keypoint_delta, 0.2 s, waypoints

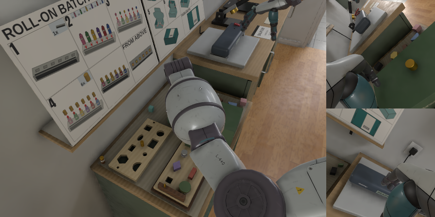R 426 500 989, -3 100 2, -78 -4 63, 119, tips 21 -14 152, 30 130 154, 6 130 155. L 60 650 708, -23 97 9, -44 -2 -90, 43, tips 22 -13 153, 22 -99 155, 8 -55 93. Camera 783, -1 70 71, 100 2 0

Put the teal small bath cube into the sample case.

R500500500t500500500i500500500m500500500 L483505504479491524465490501t500490500i501510500m500500500
